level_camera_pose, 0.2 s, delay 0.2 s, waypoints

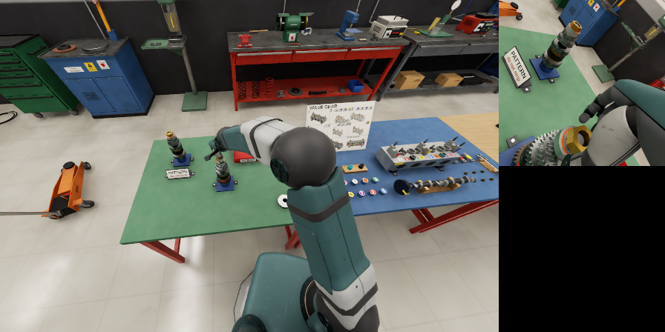R -147 602 521, 0 100 0, -53 0 85, 34, tips 15 13 124, 15 80 125, 7 44 74. Base. Camera 841, 0 79 62, 100 0 0
R463651380500600500447500585034t500500500i500500500m500500500 B500500500

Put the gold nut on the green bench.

R465650382500600500448500586035i500501500
